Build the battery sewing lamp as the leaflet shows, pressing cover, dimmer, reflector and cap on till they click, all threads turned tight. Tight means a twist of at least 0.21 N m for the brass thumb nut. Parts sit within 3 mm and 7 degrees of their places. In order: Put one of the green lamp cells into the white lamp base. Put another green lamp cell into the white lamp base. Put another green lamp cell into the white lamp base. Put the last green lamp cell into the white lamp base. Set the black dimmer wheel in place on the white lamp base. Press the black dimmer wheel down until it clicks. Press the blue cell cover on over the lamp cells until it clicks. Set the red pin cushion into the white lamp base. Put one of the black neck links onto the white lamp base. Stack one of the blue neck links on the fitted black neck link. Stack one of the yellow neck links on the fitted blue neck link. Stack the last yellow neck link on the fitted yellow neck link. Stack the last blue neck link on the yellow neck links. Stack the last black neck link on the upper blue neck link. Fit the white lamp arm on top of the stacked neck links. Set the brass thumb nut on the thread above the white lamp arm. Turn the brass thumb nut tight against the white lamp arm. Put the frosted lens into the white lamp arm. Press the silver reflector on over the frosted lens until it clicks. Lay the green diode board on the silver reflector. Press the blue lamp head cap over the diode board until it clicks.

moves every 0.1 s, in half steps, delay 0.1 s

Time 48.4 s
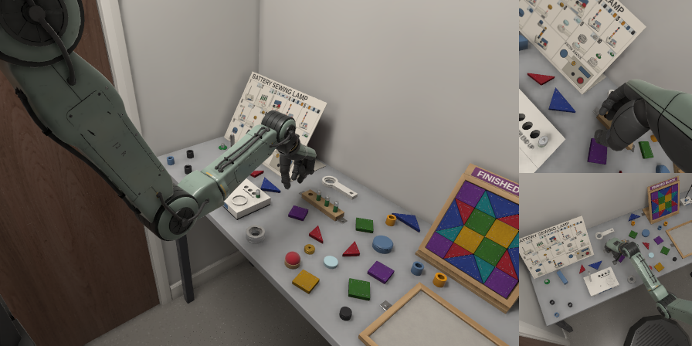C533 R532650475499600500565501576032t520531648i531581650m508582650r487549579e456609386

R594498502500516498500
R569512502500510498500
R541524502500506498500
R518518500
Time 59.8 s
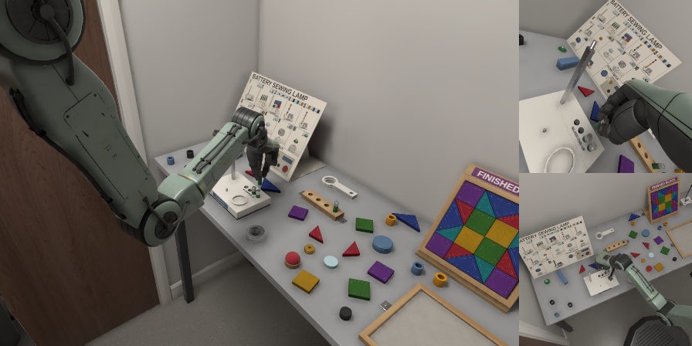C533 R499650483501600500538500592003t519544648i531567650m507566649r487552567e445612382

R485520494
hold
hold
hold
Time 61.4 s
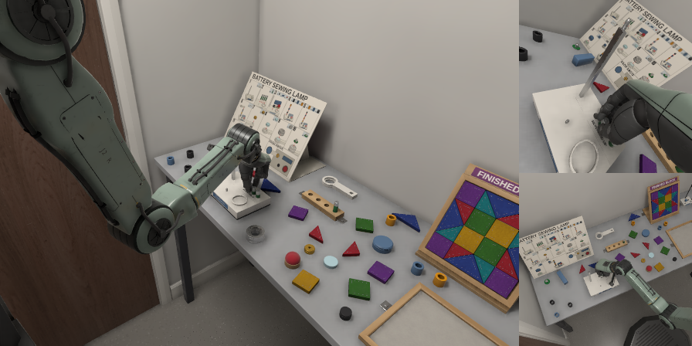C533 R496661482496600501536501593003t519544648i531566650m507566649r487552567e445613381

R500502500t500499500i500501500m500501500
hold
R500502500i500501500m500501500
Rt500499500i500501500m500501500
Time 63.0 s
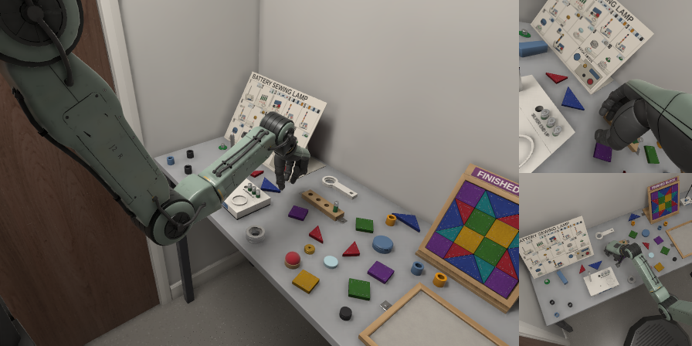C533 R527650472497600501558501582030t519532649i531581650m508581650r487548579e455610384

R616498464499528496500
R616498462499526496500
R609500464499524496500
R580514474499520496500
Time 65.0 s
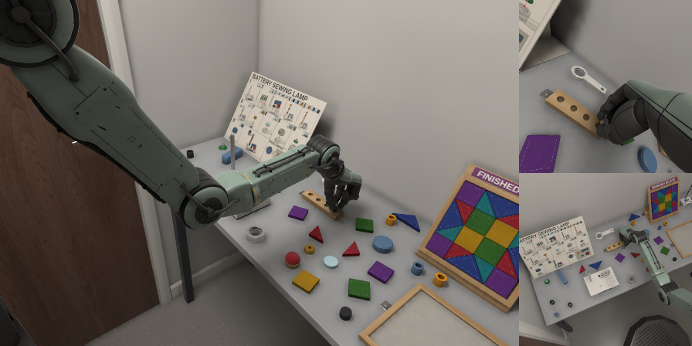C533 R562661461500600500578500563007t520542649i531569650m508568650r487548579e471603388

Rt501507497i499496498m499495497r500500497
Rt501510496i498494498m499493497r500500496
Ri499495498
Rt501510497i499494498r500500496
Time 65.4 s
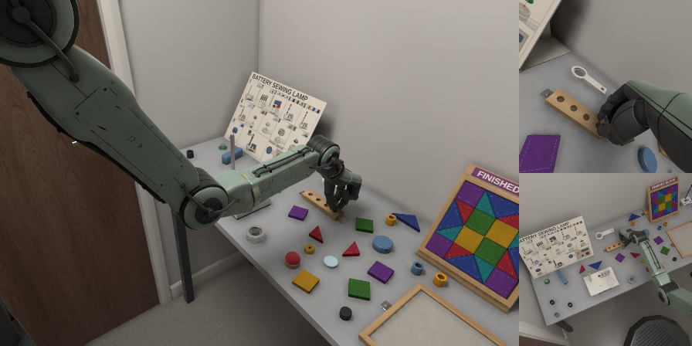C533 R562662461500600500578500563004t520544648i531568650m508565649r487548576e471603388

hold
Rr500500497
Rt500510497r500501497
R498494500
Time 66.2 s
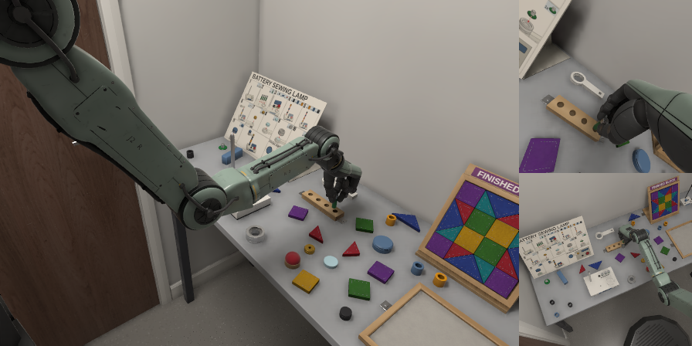C533 R559654463501600500577499564003t520544648i531568650m508565649r487549569e471603388

R391490560500476502500r500502499
R388494564500474502500
R387494561500474500500
R384494556500474502500
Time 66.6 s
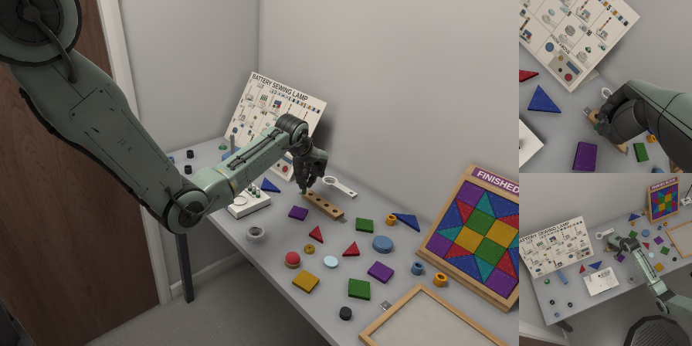C533 R535651476501600500563499577003t519544648i531567650m508565649r487551568e461607389

R381494552500472502500
R380494547501472502500
R378494537501474502500
R385498524500476502500
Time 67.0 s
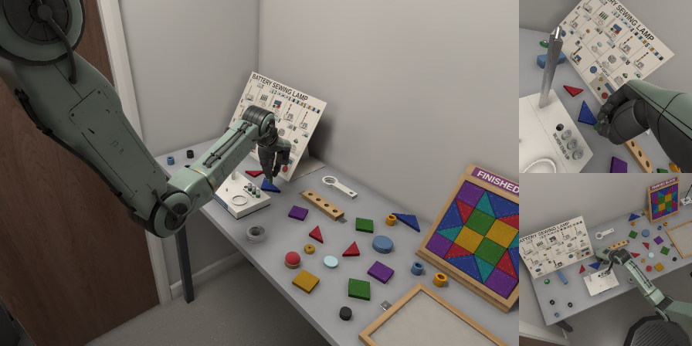C533 R509650487501600500546500589003t519544648i531567650m508565649r487552568e452609389

R417512503500484502500
R450524484501492502500
R479520485501496502500
R495506495
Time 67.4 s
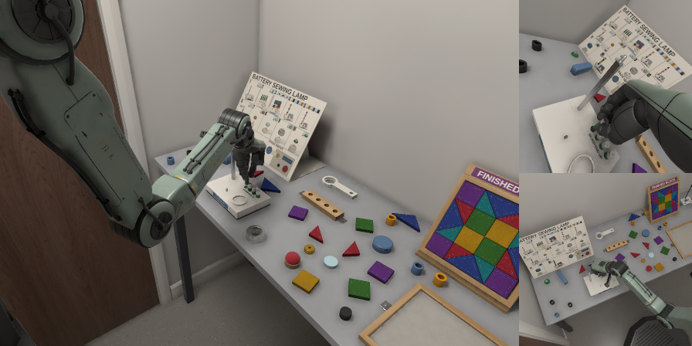C533 R492653487500600500537500593003t519544648i531567650m508565649r487552568e445612384

hold
hold
hold
hold
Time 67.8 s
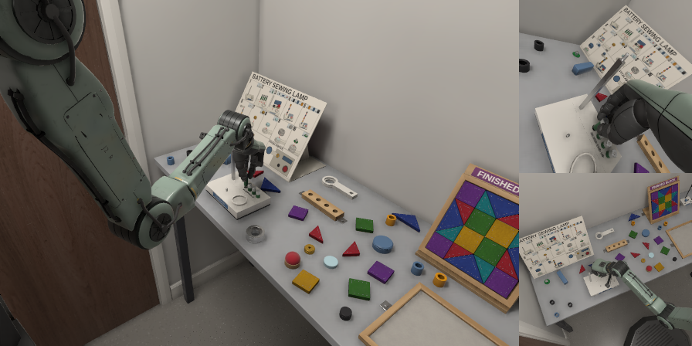C533 R492653487500600500536500593003t519544648i531567650m508565649r487552568e444612383

R502500500
hold
Rm500497499
hold
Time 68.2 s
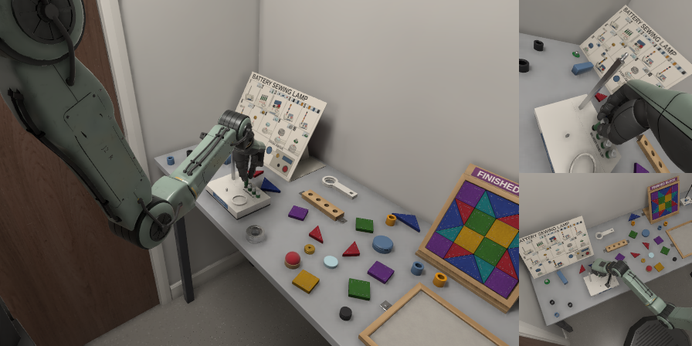C533 R493653487500600500536500593003t519544648i531567650m508565649r487552568e444612383

hold
R500504500504500501500
R502510500505500503500
R502516499503500503500
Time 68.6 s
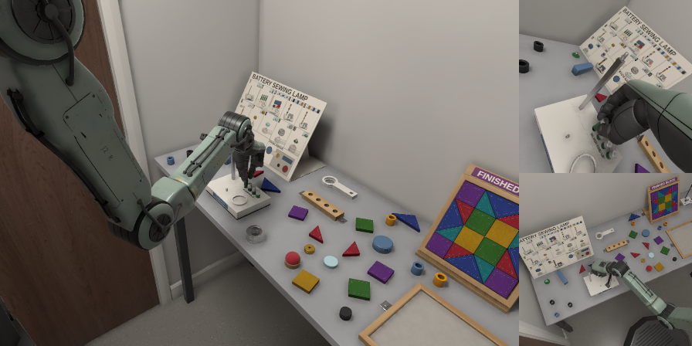C533 R493654487499600502536498593003t519544648i531567650m508565649r487552568e444612383

R500522500
R500528500
R500528500
R500518500
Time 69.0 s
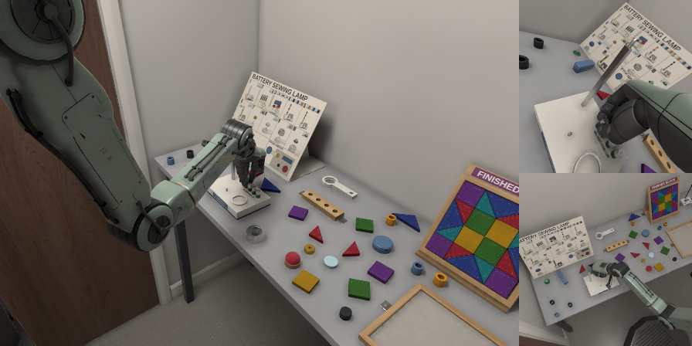C533 R493659487498600503536498593003t519544648i531567650m508565649r487552568e444613382

R500506500
hold
hold
Rt500505499i499496499m500498500
R500502500t500499500i500499500m500499500
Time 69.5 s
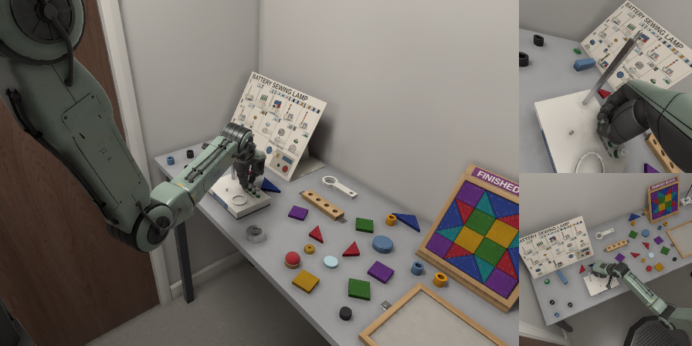C533 R493661487498600503536498593003t519544648i531567650m508565649r487552568e444613381

Ri500501500m500501500
R500502500
Rt500500499i500502500m500502500
R500500500t500499500m500502500
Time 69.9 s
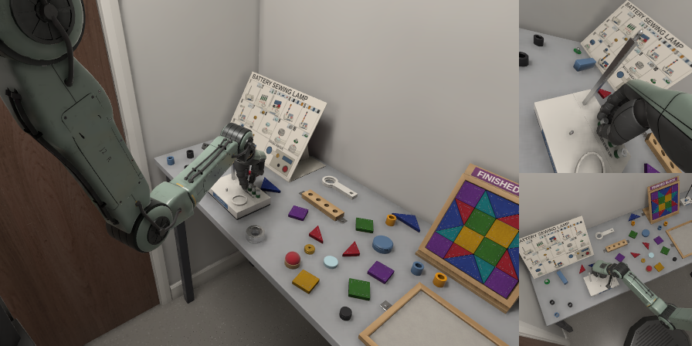C533 R493661487498600503536498593006t519542648i531569650m508565649r487552568e444613381

R500496500t500495500i500505500m500507500r500500501
R500488500t500490501i500510500m500514500r500498505
R500468500t500488501i500512500m500515500r500499506
R504448493500502500500t500488501i500511500m500513501r500499506
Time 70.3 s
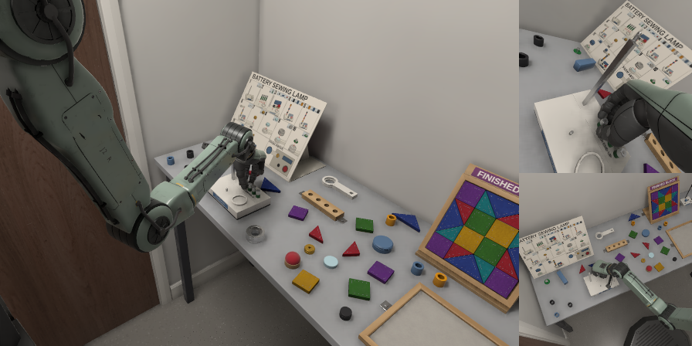C533 R493660487498600503536498593017t519538648i531574650m508573649r487551569e444613382

R520450460500510500500t500491500i500508500m500508500r500499506
R539462423500520500500t500495500i500505500r500498505
R551474399498526500500t500498500r500499504
R557484390498528501500
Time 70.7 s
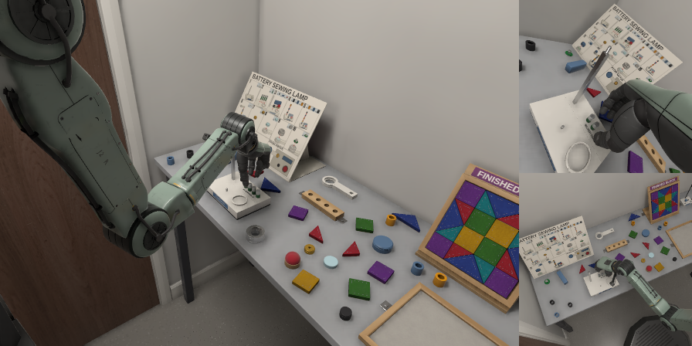C533 R497650478499600504544497590041t519526649i531586650m508586650r487549578e443614377

R557490390498530501500
R557490390498530500500
R557490390496528499500
R557492392496528499500
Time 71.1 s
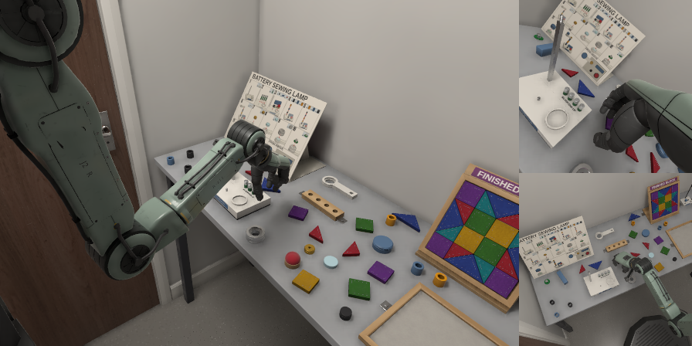C533 R510646454499600504562498578043t519525649i531587650m508586649r487549579e438616367

R555498392496528499500
R554502394496528499500
R553506398498528500500
R552510401498528500500
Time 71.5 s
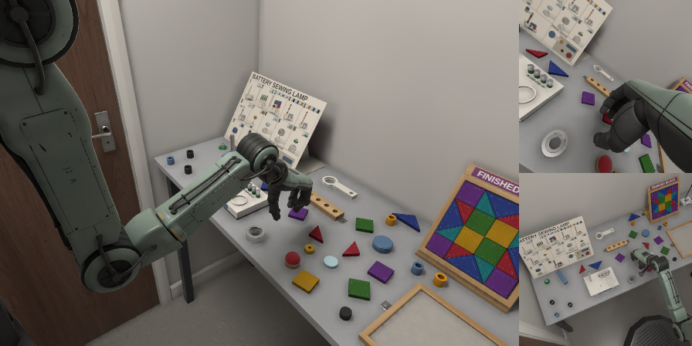C533 R522645430499600503577499563043t519525649i531587650m508586649r487549579e434616361

R552516403496526499500
R550518403496526499500
R549520405496524499500
R549520407498524500500
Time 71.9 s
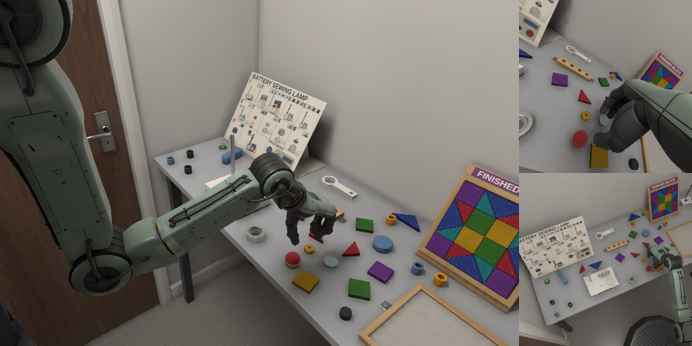C533 R533648409500600502589499546043t519525649i531587650m508586649r487549579e432616360

R549520409498526500500
R549520407496526499500
R549520407496524499500
R546522412498524500500
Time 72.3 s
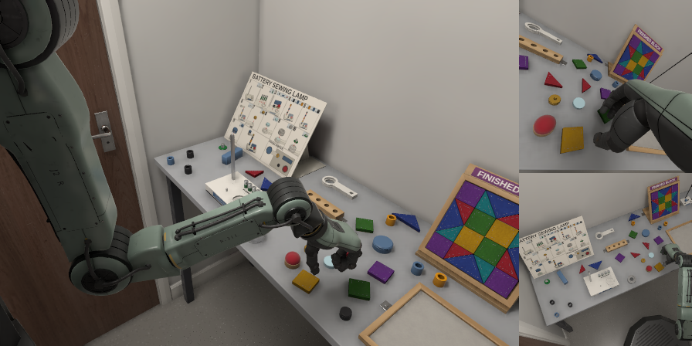C533 R544652388500600502596500529043t519525649i531587650m508586649r487549579e435616360

R535530432498518500500
R521536456496512499500
R509524480
R503506495
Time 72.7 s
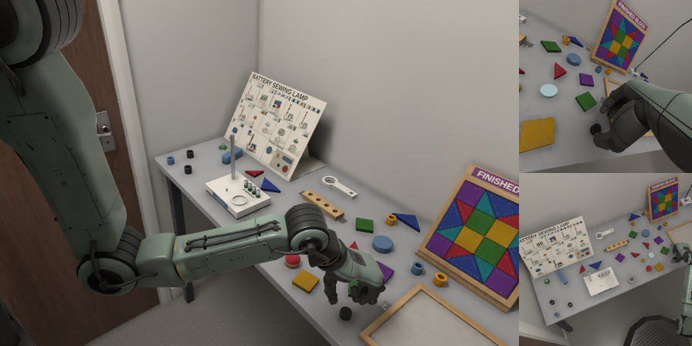C533 R552659373499600501599501516043t519525649i531587650m508586649r487549579e438616359

hold
hold
R500514500t500503500i500497500m501499501
R500528502t500506500i500494500m501496501
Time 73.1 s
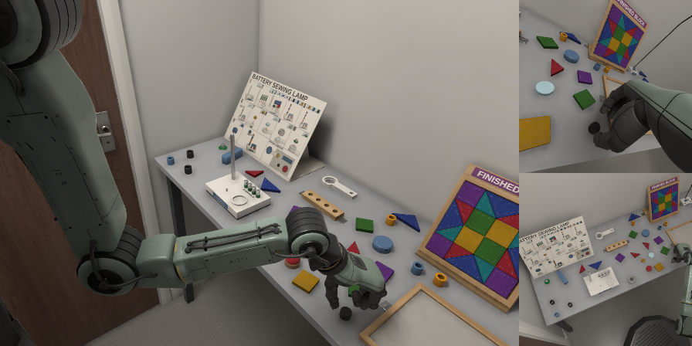C533 R552659373500600500599500515043t519525649i531587650m508586649r487549579e438616359

R498530501t500506500i500494500m500495500
R498528501t500505500i500494500m500494500
R498524500t500505500i500494500m500494500
R500520500t500505500i500494500m500495500
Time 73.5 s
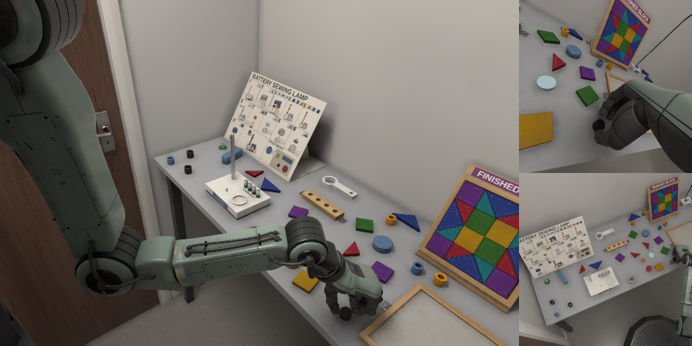C533 R552666373500600500599500515031t519531649i531580650m508582650r487549579e437616359

R500510500t500505500i500494500m500494500
Rt500505500i500494500m500494500
Rt500500499i500499500m500494500
Rt500503499i499497499m500498499
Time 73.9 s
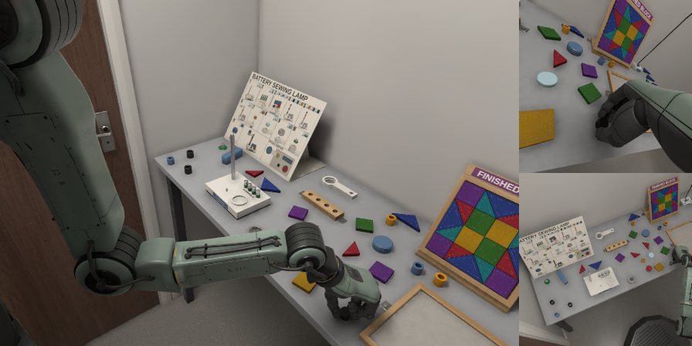C533 R552668373500600500599500515020t519535649i531574651m508575651r487549579e437616359

Rt501510497i499495498m500497498r500500498
Rt501513497r500500496
Rm500496498
Ri499494498r500500496
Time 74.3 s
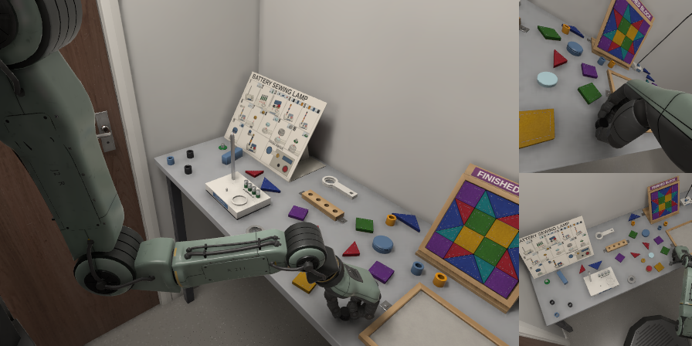C533 R552668373500600500599500515018t519536648i531573650m508574650r487549578e437616359

Rm499495498r500500497
Rr500500497
Rr500501497
R500496500r500501497
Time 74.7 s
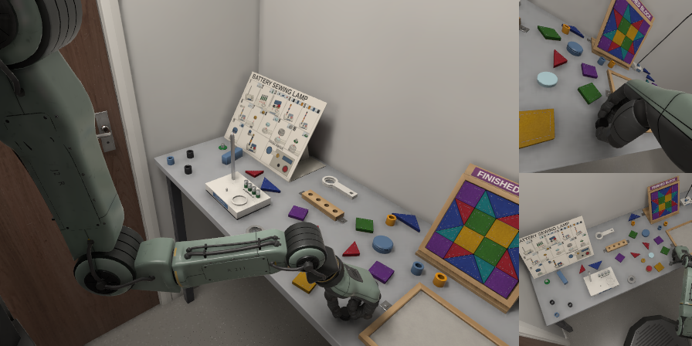C533 R552668373500600500599500515018t519537648i531573650m508574650r487549573e437616359

R497472505t502511497r500501497
R488450516500498500500t502512497r500501497
R466454549500492500500m500495498
R443468583502486500500t501513497i499493498r500501498
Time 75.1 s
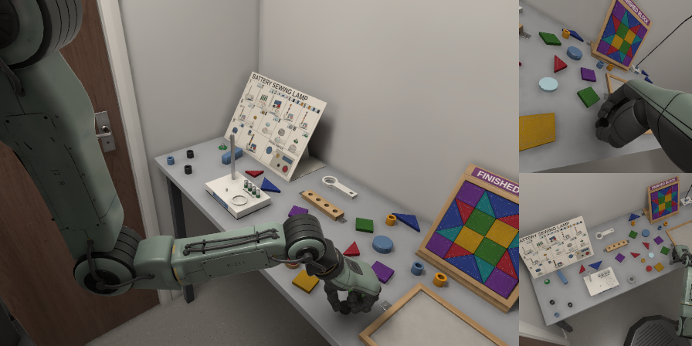C533 R551662374500600500599500516017t519537648i531573650m508574650r487550569e436616359

R434474597500484500500t501514496i498492497m500494497
R431476601500482500500
R431478601502482500500t502514496
R431478601501484502500i499492498
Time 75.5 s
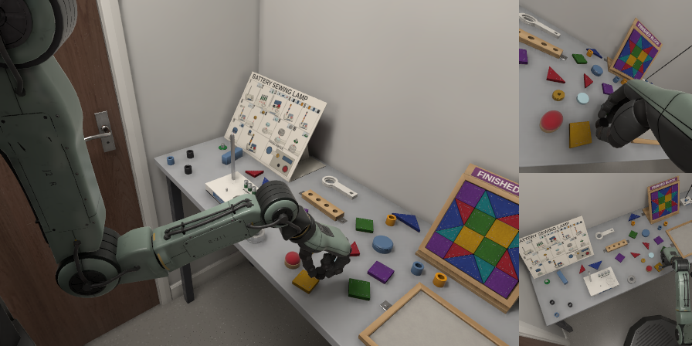C533 R537656394501600499596499527017t519537648i531573650m508573649r487551567e428616358

R431480599501484502500
R431480599502484500500
R431484599501484502500
R434490597501482502500
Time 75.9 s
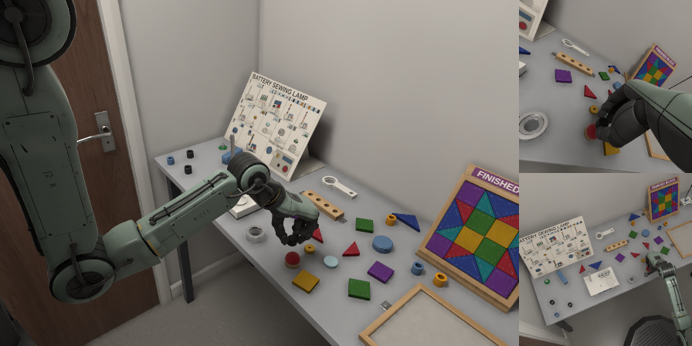C533 R522651416501600500592499538017t519537648i531573650m508573649r487551567e425616356

R436494594502484500500
R437498592501484502500
R439500590501484502500
R439502590502486500500
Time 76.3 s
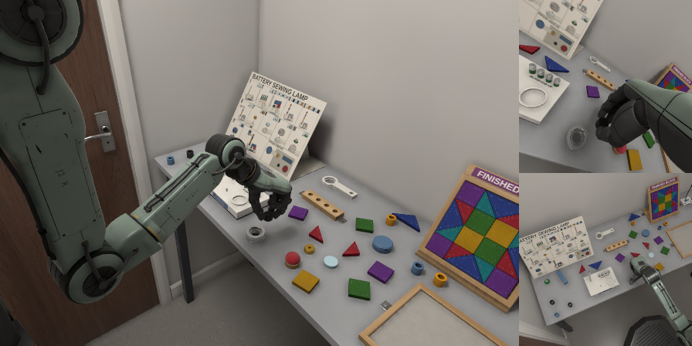C533 R507649437501600499587500549017t519537648i531573650m508573649r487551567e428616356

R440506588502486500500
R440506586501484502500
R440506586501486502500
R440506586501486502500
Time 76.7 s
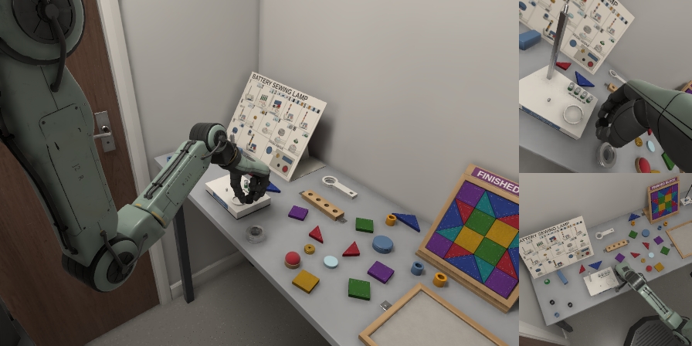C533 R494650456501600500581500558017t519537648i531573650m508573649r487551567e432616362

R442506587502486500500
R446508582502486500500
R456520562501488502500
R472528539
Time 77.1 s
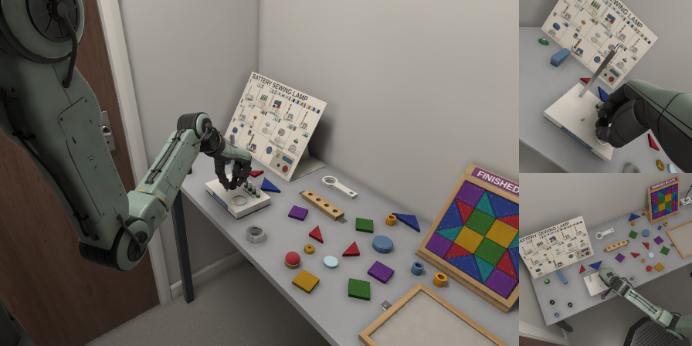C533 R481652475501600500575500567017t519537648i531573650m508573649r487551567e435615373

R488520518502496500500
hold
hold
hold
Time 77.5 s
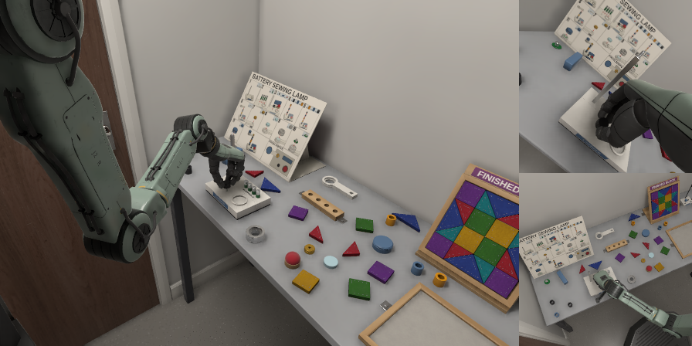C533 R477656481500600500572500569017t519537648i531573650m508573649r487551567e435615375

R500502498503500503500
R500506498507500504500
R500510498507500504500
R502510499
